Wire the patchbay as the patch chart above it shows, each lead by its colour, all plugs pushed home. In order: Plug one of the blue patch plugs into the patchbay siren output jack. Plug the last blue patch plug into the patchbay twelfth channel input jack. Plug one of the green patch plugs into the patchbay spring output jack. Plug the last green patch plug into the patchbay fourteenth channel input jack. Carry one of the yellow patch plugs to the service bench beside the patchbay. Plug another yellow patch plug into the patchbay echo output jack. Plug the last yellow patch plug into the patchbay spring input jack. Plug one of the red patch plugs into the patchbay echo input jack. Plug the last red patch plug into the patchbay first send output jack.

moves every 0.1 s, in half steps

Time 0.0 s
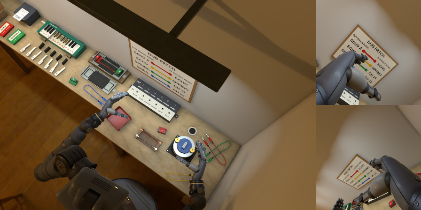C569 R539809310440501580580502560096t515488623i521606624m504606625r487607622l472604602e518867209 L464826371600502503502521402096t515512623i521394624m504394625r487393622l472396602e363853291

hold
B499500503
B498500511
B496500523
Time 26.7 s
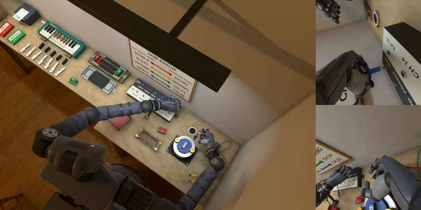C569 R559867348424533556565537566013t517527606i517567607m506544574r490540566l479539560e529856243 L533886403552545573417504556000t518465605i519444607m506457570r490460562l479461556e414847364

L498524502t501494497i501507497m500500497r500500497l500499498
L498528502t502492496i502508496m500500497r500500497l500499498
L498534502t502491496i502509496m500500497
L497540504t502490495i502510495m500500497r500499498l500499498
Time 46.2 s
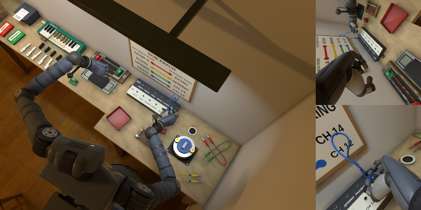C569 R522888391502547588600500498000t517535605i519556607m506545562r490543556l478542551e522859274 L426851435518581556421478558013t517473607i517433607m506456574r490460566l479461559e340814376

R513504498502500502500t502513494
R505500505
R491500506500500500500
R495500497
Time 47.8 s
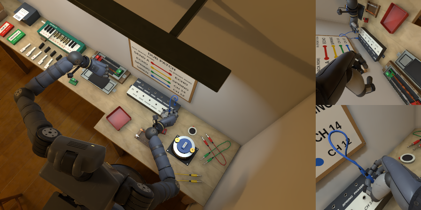C569 R523890391502547588600500498000t518535605i519556607m507545562r490543556l478542551e521860274 L426851435518581556421478558013t517473607i517433607m506456574r490460566l479461559e340814376

R500512500485500501500t503521488
R500512500482500500500
R500514500482500500500e505492513
R500518498485500501500
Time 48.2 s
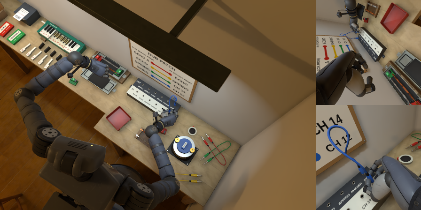C569 R523892391502556583600500498000t517535605i519556607m507545562r490543556l478542551e521859276 L426851435518581556421478558013t517473607i517433607m506456574r490460566l479461559e340814376

R500522498
R500526498494500501500
R500528498
R500528498
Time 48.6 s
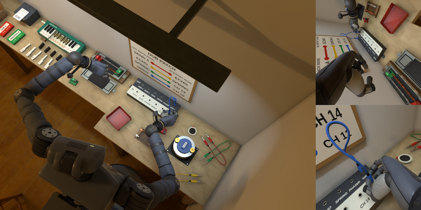C569 R523894391501560580600500498000t517535605i519556607m507545562r490543556l478542551e521859277 L426851435518581556421478558013t517473607i517433607m506456574r490460566l479461559e340814376

R500526498
R500522498
hold
hold
R500526498
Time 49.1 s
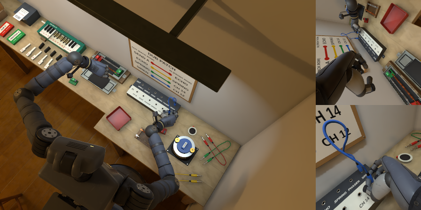C569 R523895391502559581600500498000t518535604i519556607m507545562r490543556l478542551e521859277 L426851435518581556421478558013t517473607i517433607m506456574r490460566l479461559e340814376

R500532498
Rt503521488i504480487
Rt502516492i503484491
R500520498t500506498i501494498
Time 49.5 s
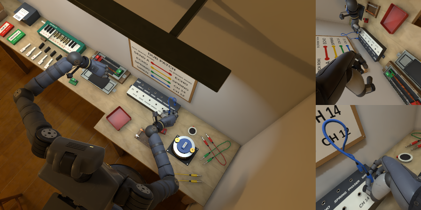C569 R523896391502559581600500498000t518535604i519556606m507545562r490543556l478542551e520859277 L425851434518581556421478557013t517473607i517433607m506456574r490460566l479461559e340814376

R500510498t499499500i499500500
R500504498t499497501i499501500
R502500498t499496501i499502500
R501496496t499496500i500503499
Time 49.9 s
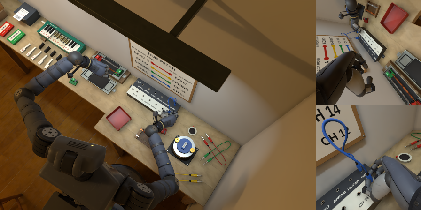C569 R523896390501560580600500498004t518532605i518558607m507545562r490543556l478542551e520859277 L426851435518581556421478558013t517473607i517433607m506456574r490460566l479461559e340814376

R500494492t499493502i499508500m500499505r500498504l500498504
R500490482t499495501i499507501m500499506l500499503e513496484
R500486469t500498501m500501507r500498507l501498506
R500478459m500500506l500500503
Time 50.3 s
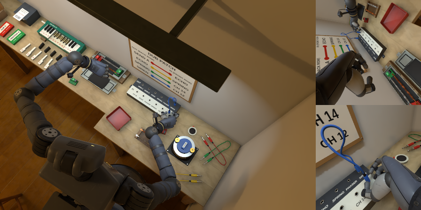C569 R523894387501560580600500498014t517526606i517566607m507544568r490541560l478540555e523859274 L426851435518581556421478558013t517473607i517433607m506456574r490460566l479461559e340814376

R499472455m500500505r500500504l500500503
R500470459m500499504r500500502l500500502
R500478467r500500502
R499488484r500500502
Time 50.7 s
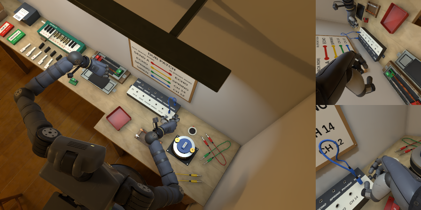C569 R523888379501560580600501498013t518527606i517566607m507544574r490541564l478540558e526858266 L426851435518581556421478558013t517473607i517433607m506456574r490460566l479461559e340814376

Rl500500501
hold
R500500500
Rl501499501
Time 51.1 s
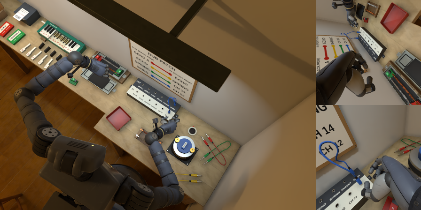C569 R523888378501560580600501498013t518527606i517566607m507543574r490541566l478540559e526858265 L426851435518581556421478558013t517473607i517433607m506456574r490460566l479461559e340814376

R500490498e506486501 L500490498e502492500
R500474500e506470501 L500472500e502474500
R500458500e502458500 L500458500e502460500
R500454500e500456500 L500454500e500454500
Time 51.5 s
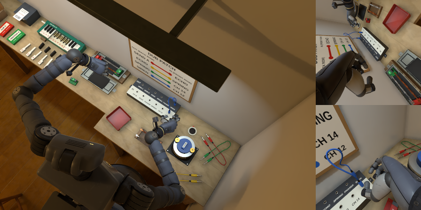C569 R523881378501560580600501498013t518527606i517566607m507543574r490541566l479539560e527853266 L426844435518581556421478558013t517473607i517433607m506456574r490460566l479461559e340809376

R500456498e500456500 L500456498e500456500
R500466500e500462500 L498464500e500462500
R500482500e500478500 L500482500e500478500
hold
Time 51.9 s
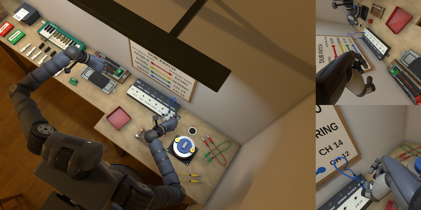C569 R523875377501560580600501498013t518527606i517566607m507543574r490541566l479539560e527845266 L426838435518581556421478558013t517473607i517433607m506456574r490460566l479461559e340802376

hold
hold
hold
hold
Re480512490
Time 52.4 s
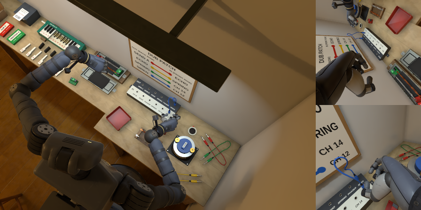C569 R523875378501560580600501498013t518527606i517566607m507543574r490541566l479539560e527846266 L426838435518581556421478558013t517473607i517433607m506456574r490460566l479461559e340802376

Re453528480
Re435534477
Re429534479
Re424530483
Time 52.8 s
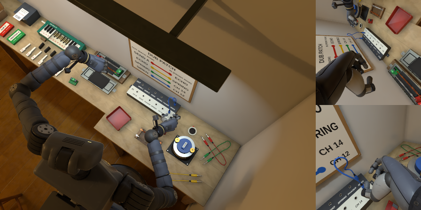C569 R523875378501560580600501498013t518527606i517566607m507543574r490541566l479539560e515852262 L426838435518581556421478558013t517473607i517433607m506456574r490460566l479461559e340802376

R500500500e421526488
Re418522492
Re430516494
hold
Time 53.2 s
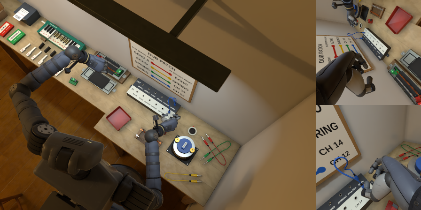C569 R523875378501561580600501498013t518527606i517566607m507543574r490541566l479539560e498857260 L426838435518581556421478558013t517473607i517433607m506456574r490460566l479461559e340802376

hold
hold
R500492490504506493500e502500492
R496484479507510485500e509500486
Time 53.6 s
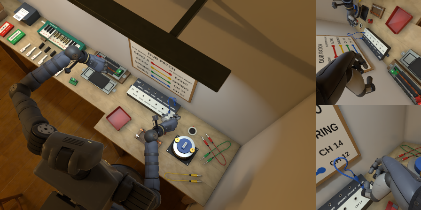C569 R523875377502560580600500498013t518527606i517566607m507543574r490541566l479539560e498857259 L426838435518581556421478558013t517473607i517433607m506456574r490460566l479461559e340802376

R492476468506516479500e510500482
R496472458505520475500e511498484
R500472451503522474500e519496488
R504476448497524473500e512498490
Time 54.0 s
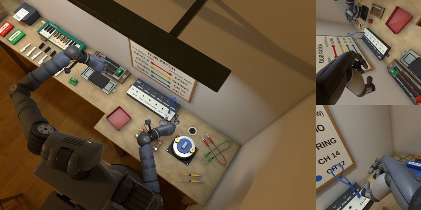C569 R523869368524554580597482483013t518527606i517566607m507543574r490541566l479539560e501856255 L426838435518581556421478558013t517473607i517433607m506456574r490460566l479461559e340802376

R511474447491526476500e495500493
R513472446486528479500e484502497
R513466447481528484500
R514460452476528487500
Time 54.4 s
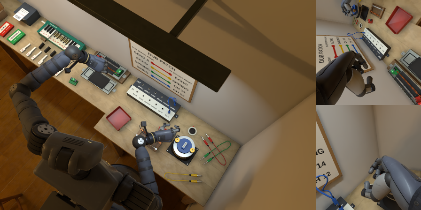C569 R526862356548556568588464468013t518527606i517566607m507543574r490541566l479539560e499857254 L426838435518581556421478558013t517473607i517433607m506456574r490460566l479461559e340802376

R519452459474526489500
R522446464473526492500
R525444468470524496500
R530448471469524500500e488500540
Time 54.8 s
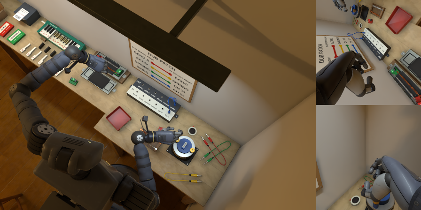C569 R530853348561563548579453461013t518527606i517566607m507543574r490541566l479539560e496857259 L426838435518581556421478558013t517473607i517433607m506456574r490460566l479461559e340802376

R537454477469522502500
R545458481467520503500
R557468483466518505500
R565478483466516507500
